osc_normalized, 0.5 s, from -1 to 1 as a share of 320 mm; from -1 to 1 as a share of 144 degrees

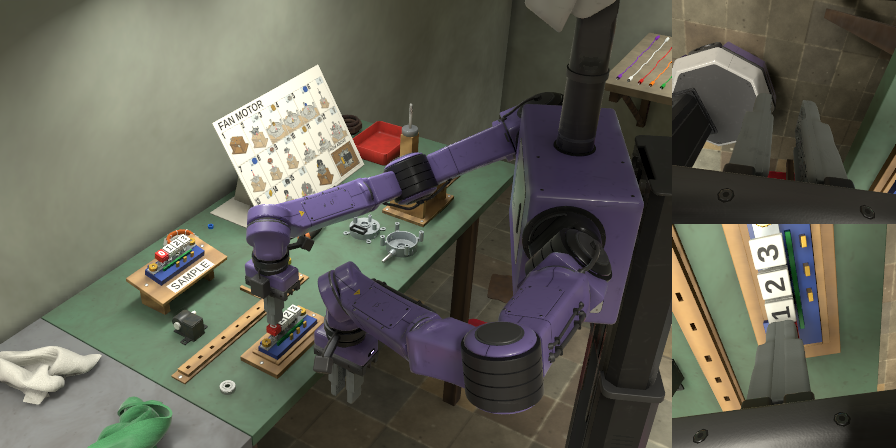R 569 69 904, 0 0 -100, -90 44 0, 0. L 398 280 941, 0 0 -100, 90 -44 0, 22. Base. Camera 256 1236 1916, 13 -82 -55, -99 -15 -1

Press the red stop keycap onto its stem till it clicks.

[0.001, 0.002, -0.066, 0.000, 0.000, 0.000, 1.00, 0.000, 0.000, 0.000, 0.000, 0.000, 0.000, 0.54, 0.000, 0.000, 0.000]
